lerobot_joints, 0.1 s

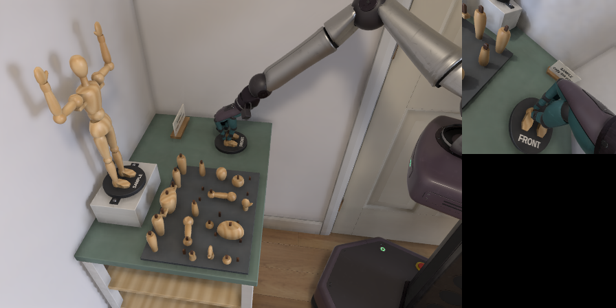R joints 20 71 35 74 -64 13 22, 711 55 48, 0 -1 -100, 94 35 0, 0, tips 15 36 125, 16 53 126, 6 44 67, -9 41 59, -21 41 54. Torso joints 680. Camera 218 763 745, 41 -62 -67, -84 -55 -1
{"j1.pos": 20.2, "j2.pos": 71.4, "j3.pos": 34.8, "j4.pos": 73.7, "j5.pos": -64.0, "j6.pos": 12.7, "j7.pos": 21.9, "grip.pos": 0, "thumb_x.pos": 15.3, "thumb_y.pos": 35.6, "thumb_z.pos": 125.1, "index_x.pos": 16.4, "index_y.pos": 52.5, "index_z.pos": 125.8, "middle_x.pos": 6.4, "middle_y.pos": 43.7, "middle_z.pos": 66.8, "ring_x.pos": -9.5, "ring_y.pos": 41.0, "ring_z.pos": 59.3, "little_x.pos": -21.2, "little_y.pos": 40.6, "little_z.pos": 53.8, "t1.pos": 680.3}

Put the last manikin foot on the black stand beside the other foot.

{"j1.pos": 20.2, "j2.pos": 71.6, "j3.pos": 34.8, "j4.pos": 73.6, "j5.pos": -64.0, "j6.pos": 12.6, "j7.pos": 21.8, "grip.pos": 0, "thumb_x.pos": 15.3, "thumb_y.pos": 34.7, "thumb_z.pos": 125.1, "index_x.pos": 16.4, "index_y.pos": 53.6, "index_z.pos": 125.8, "middle_x.pos": 6.4, "middle_y.pos": 43.7, "middle_z.pos": 66.7, "ring_x.pos": -9.6, "ring_y.pos": 41.2, "ring_z.pos": 59.1, "little_x.pos": -20.9, "little_y.pos": 40.6, "little_z.pos": 53.7, "t1.pos": 680.3}
